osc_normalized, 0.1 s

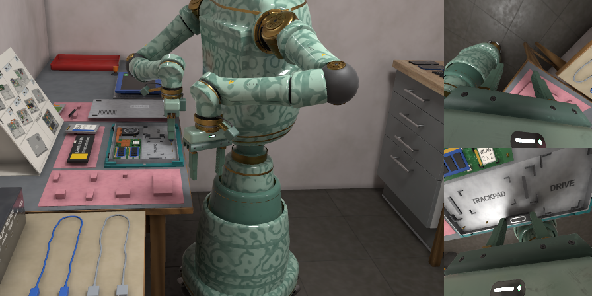R 281 -37 843, 0 0 -100, -35 -94 0, 49. L 349 360 895, 0 -1 -100, 100 0 0, 60. Base. Camera 853 1350 1446, -44 -80 -40, -89 46 5

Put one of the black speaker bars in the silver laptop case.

[-0.011, -0.011, -0.021, 0.000, 0.000, 0.000, 0.16, 0.000, 0.000, 0.000, 0.000, 0.000, 0.000, -0.08, 0.000, 0.000, 0.000]
